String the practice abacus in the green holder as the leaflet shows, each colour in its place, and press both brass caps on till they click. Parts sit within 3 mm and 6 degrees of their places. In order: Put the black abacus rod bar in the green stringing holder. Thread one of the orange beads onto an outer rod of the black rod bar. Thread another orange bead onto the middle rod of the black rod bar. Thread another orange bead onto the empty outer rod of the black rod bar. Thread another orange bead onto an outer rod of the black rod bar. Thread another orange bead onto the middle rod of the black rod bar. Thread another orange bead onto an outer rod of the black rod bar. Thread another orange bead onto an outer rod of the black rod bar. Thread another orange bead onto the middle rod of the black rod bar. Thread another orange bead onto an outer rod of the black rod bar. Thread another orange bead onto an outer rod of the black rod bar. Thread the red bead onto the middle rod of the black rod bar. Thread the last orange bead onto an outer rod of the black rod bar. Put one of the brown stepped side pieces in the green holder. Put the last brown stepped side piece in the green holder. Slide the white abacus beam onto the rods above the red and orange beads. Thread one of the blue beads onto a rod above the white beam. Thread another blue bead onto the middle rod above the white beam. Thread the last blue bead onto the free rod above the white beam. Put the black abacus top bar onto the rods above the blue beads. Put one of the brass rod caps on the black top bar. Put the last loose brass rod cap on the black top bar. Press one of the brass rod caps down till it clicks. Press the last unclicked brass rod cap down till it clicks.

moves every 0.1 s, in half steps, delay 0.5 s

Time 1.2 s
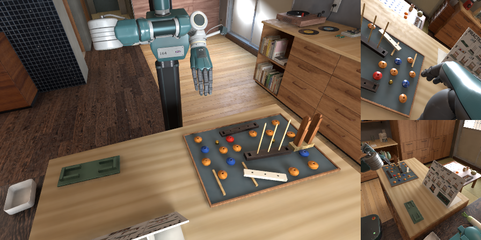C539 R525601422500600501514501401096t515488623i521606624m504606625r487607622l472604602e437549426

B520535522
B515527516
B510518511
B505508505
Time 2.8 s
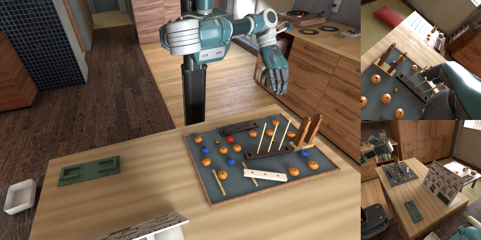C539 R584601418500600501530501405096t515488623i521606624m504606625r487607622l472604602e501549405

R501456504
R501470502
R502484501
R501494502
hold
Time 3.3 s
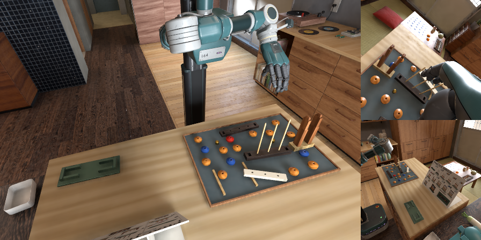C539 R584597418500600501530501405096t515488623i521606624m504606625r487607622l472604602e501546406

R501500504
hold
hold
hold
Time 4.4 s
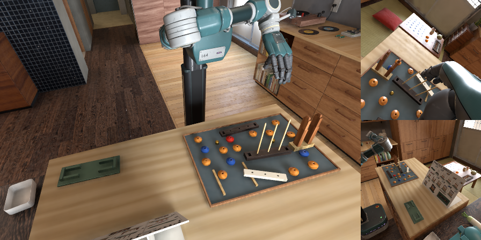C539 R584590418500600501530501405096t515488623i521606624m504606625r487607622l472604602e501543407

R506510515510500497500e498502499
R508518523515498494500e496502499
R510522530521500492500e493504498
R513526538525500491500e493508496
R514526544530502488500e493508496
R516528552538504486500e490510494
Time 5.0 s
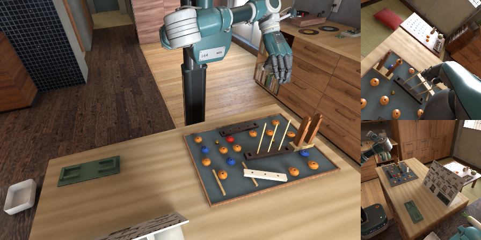C539 R584590418501600502530502405096t515488623i521606624m504606625r487607622l472604602e501543407

R516526560544506486500e488510495
R518524566550508484500e488512495
R520518571555512483500e486512495
R521512577560518484500e486512494
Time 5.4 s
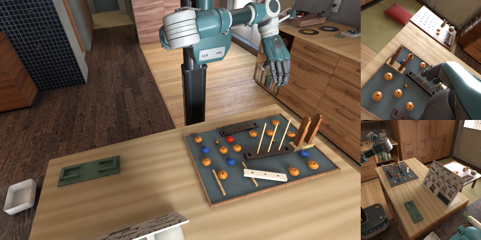C539 R587595424506599516531514406096t515488623i521606624m504606625r487607622l472604602e500544406

R521502577566522484500e484514494
R525490574570528485500e484514494
R529478567577534485500e481518493
R532466557581538486500e481518493
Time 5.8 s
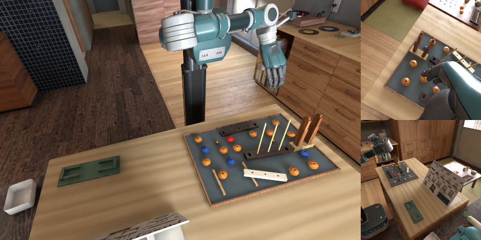C539 R590600437516588544530538412096t515488623i521606624m504606625r487607622l472604602e498546405

R534456542584544487500e479518493
R537444523589552490500e478520494
R539434500596558494500e476520494
R543426474601564497500e474516495
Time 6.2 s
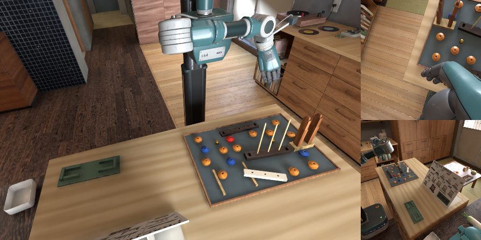C539 R596599456537552577522575438096t515488623i521606624m504606625r487607622l472604602e495548404

R541422447608570499500e474512497
R535422422613572504500e472510497
R523426402616572506500
R510436394618568505500
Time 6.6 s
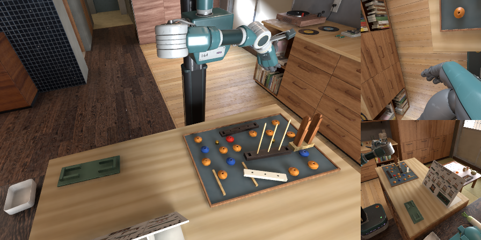C539 R603588463562506578517596479096t515488623i521606624m504606625r487607622l472604602e492551403

R499450390615566504500e471506500
R487464392615562502500e473506501
R476478399613560502500e474500503
R465492410608558501500e474500503
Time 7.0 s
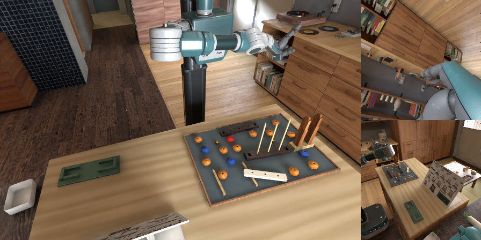C539 R612571450590464526522587544096t515488623i521606624m504606625r487607622l472604602e487552403

R458504422604556500500e476496504
R451516435601556497500e474494505
R446526448597554498500
R442532462591554500500
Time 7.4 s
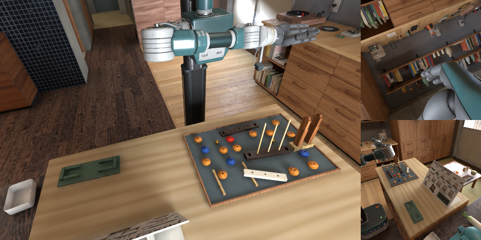C539 R612561424586477454551533579096t515488623i521606624m504606625r487607622l472604602e481552403

R439536475585552501500e479494506
R439536490577550502500e479492506
R440534500571548503500e481494505
R440534508566546505500e481496505
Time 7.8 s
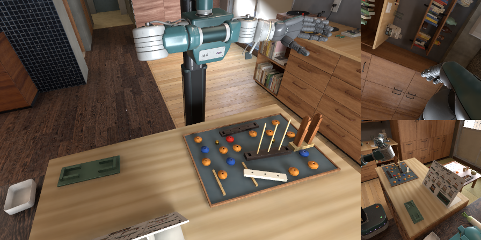C539 R602564405559527424580479555096t515488623i521606624m504606625r487607622l472604602e476551404

R444532515558544507500
R448526521552540507500
R451522524546536508500
R454518523539534508500
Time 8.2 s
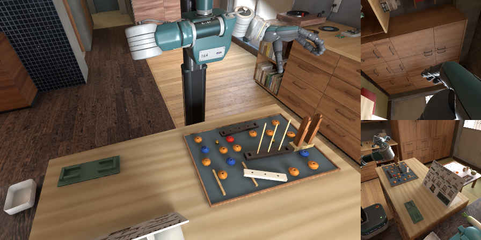C539 R588573399532572438592460501096t515488623i521606624m504606625r487607622l472604602e471550405

R459516524534530509500
R465512522529524509500
R472508520523520508500
R478504517516516506500
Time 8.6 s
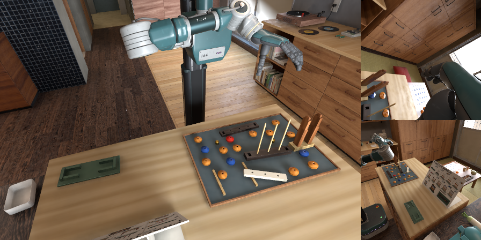C539 R575581403514593467586472457096t515488623i521606624m504606625r487607622l472604602e468549406

R485504514512510505500
R490502509507506502500
hold
hold
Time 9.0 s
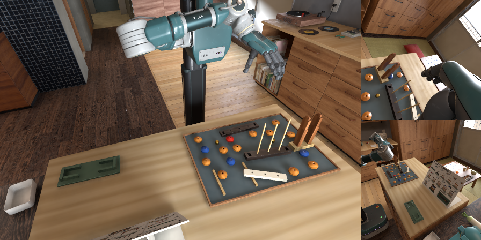C539 R566584408504599490575491435096t515488623i521606624m504606625r487607622l472604602e465548407

R503500503501500502500
hold
hold
R501506502e496510501
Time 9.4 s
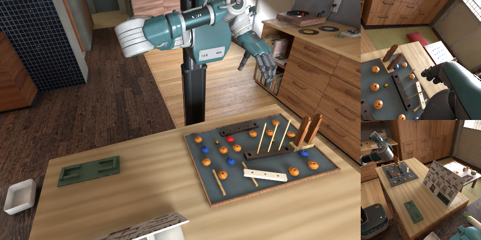C539 R562585411501600500569499428096t515488623i521606624m504606625r487607622l472604602e464548407

R501518502e496522501
R501534502e498538499
R501548504e498546499
R501556504e498552499
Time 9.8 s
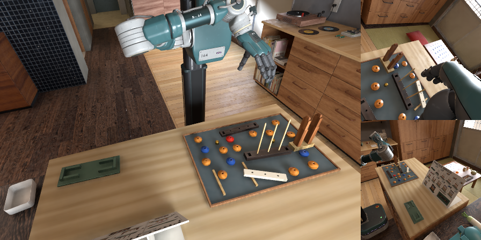C539 R562585411500600500569500428096t515488623i521606624m504606625r487607622l472604602e465548407

R501550504e498552499
R503544503e498548499
R503542503e498546501
R502544501e498546501
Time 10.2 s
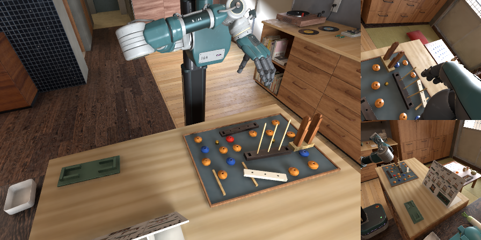C539 R561589410500600500569500428096t515488623i521606624m504606625r487607622l472604602e464552407

R501538502e496544501
R501526502e497534503
Re498518501
hold
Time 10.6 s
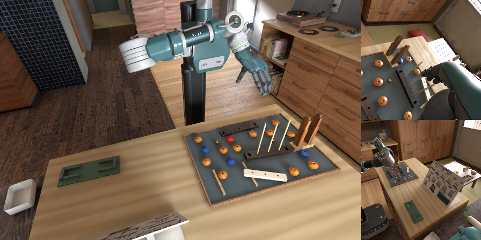C539 R561600411500600500569500428096t515488623i521606624m504606625r487607622l472604602e464562407

hold
hold
hold
hold
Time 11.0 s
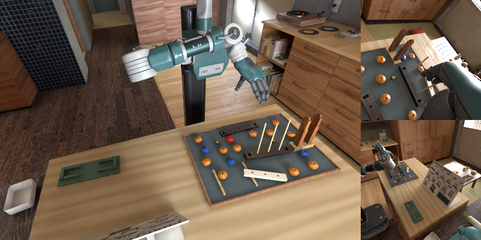C539 R561608410500600500569500428096t515488623i521606624m504606625r487607622l472604602e464570407

Ri501500500r500495501
Rm501500500r500472499l501485506
Ri502500500m502500500r501440477l505454502
Rr502441452l507437478
Rr505466447l506452454
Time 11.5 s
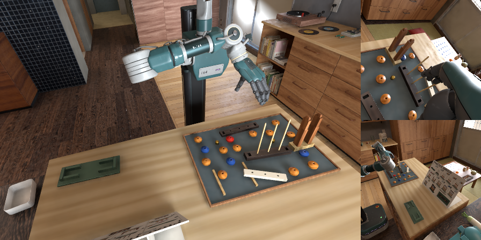C539 R562608410500600500569500428096t515488623i521606624m504606625r487607622l472604602e465570407

Rr502492467l504480458
Rl501499479
Rl500501493
R497498503500502500500t500504501i501493501m500496500r500500499l501501497
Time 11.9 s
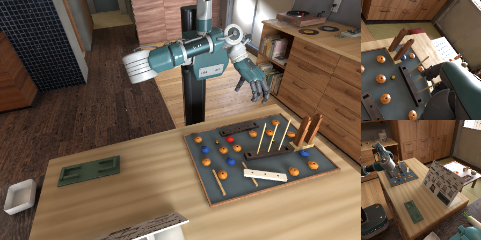C539 R561608410500600500569500428096t515488623i523605624m505606625r485559611l473572609e465570407

R485494498500506500500t500510501i501487501m500490500r500500499
R468498490500510500500t500511501i500486501m500488500
R449514479500516500500t500513500i500488500m500488500
R434534470500522500500t500512500i500488500m500488500
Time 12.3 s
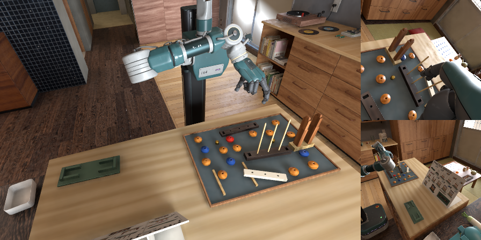C539 R561608410500600500569500428096t515488623i523606624m506606625r490540567l478538563e465570407

R426550464500526500500t500513500i500489500m500488500
R427560460500526500500t500512500i500495500m500488500
R434564456500526500500t500505500i500495500m500495500e439534527
R441566452501528502500t500503500m501495500e450536522
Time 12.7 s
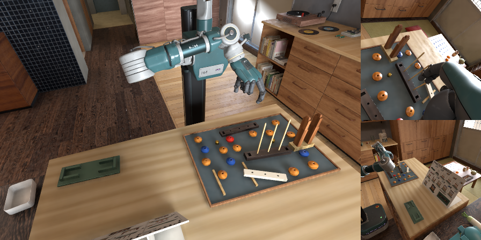C539 R557608409500600500565500424081t515498624i524592626m506596625r490540566l479539560e462571408

R452570447499528502500i500499500m500499500e464540514
R467574441498528501500t500512499i499495499m500493499r500500498l500500498e479540506
R489572437498526501500t500502500i500499500m500498500r500500499l500500499e504532493
R514566436500526500500t500508499i500495499m500495499l500500499e529528477
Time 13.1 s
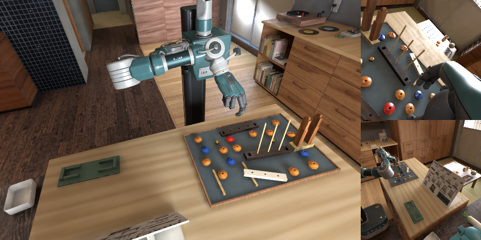C539 R542618401501600500551500414053t515513624i524581626m506581625r490540566l479539560e448578412

R539552439500524500500t500496500i500502500m500502500r500500501l500500501e559520465
R551538451500522500500
R547520468498516501500
R533510483498512501500
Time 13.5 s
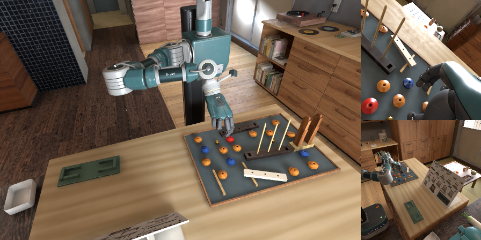C539 R533633389500600500533500406042t515519624i523576625m506576625r490540565l479539559e441586415

R517502493
hold
hold
hold
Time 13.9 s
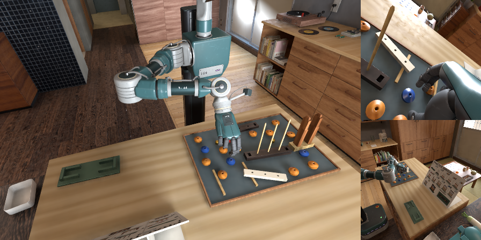C539 R540643377500600501517501401044t515518624i523577625m506577625r490540566l479539560e451590409

hold
hold
hold
R501498502
hold
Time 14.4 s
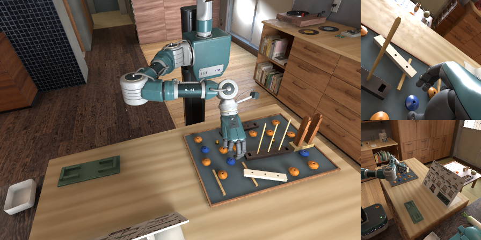C539 R543644375500600500513500401046t515517624i523577625m506577625r490540566l479539560e456591407

hold
R518506505
R538514508
R561524512
R570530514
R559532513e556510485
R539530508e537512490
R520530505e517514495
R507532504
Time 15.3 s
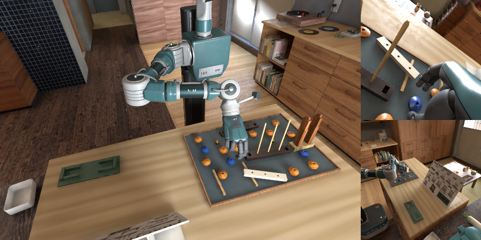C539 R546645376500600500513500401046t515517624i523577625m506577625r490540566l479539560e460591405

R501520502
R501506502
hold
hold
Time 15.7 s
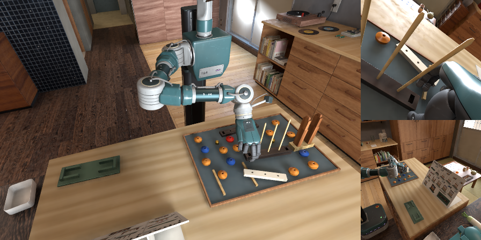C539 R558652378500600500513500401046t515517624i523577625m506577625r490540566l479539560e471594402

Rt500506500i500495500m500495500
Rt500511500i500490500m500490500
Rt500512500i500489500m500489500
Rt500510500i500489500m500489500
Rt500500499i501500500m501500500
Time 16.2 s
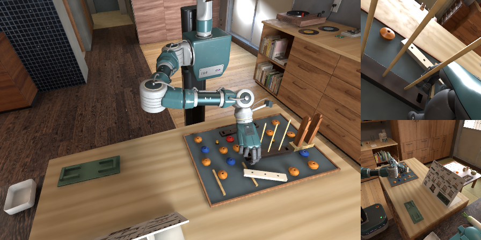C539 R559656378500600500513500401046t515517624i523577625m506577625r490540566l479539560e472596402

Rt501515495i499494498m500494497r500500498l500500498
Rt503530488i498488495m499488493r500500497
Rt504536484i498483494m499483492l501500497
Rt504534485i498483494r500500497l501501497
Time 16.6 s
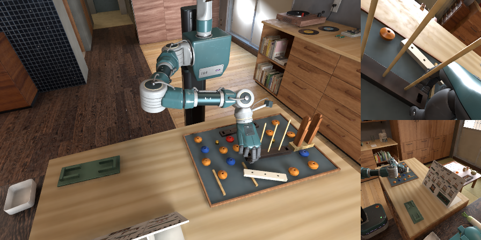C539 R559656378500600500513500401027t515526624i523568625m506568625r490540566l479539560e472596402

Rt504535485i498481494m499482493r500500497
R501492502r500500497l501500498
R501480502r500500497l500500498
R501464502l500500498
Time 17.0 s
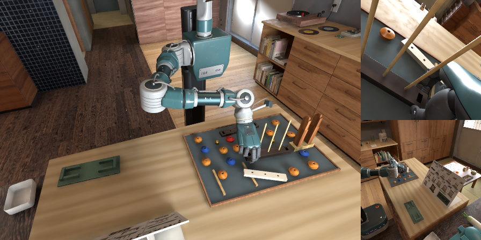C539 R559656378500600500513500401024t515528623i523567625m506567624r490540564l478539558e472596402

R503450503r500501497l500500498
R503446503
R501456504l500501498
R501472502
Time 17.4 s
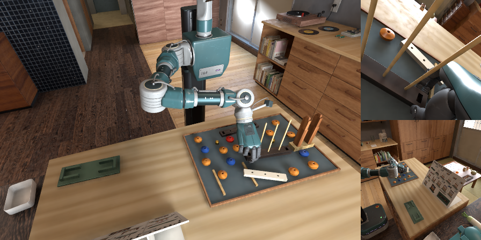C539 R559655378500600500513500401024t515528623i523567625m506567624r490540561l479540555e472596402

Rr499501499
hold
hold
R486490502499498498500r500502499l500501499
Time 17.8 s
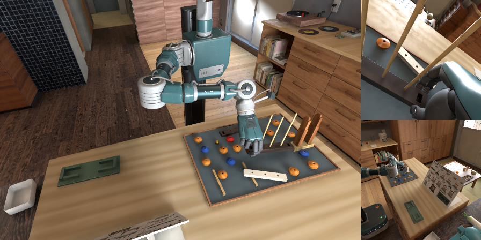C539 R559646378500600500513500401024t515528623i523567625m505567624r491541558l479540553e472592402

R467482501e465488510
R438478500e434484518
R417482500
R400486498
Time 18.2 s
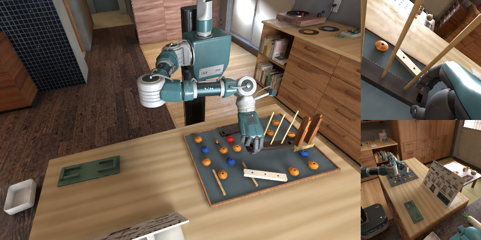C539 R559644378500600500513500401024t515528623i523567625m505567624r490542557l478541551e472591402

R393488496502498499500
R391490497
R390492499499498498500e394504568
R390494499e402504575
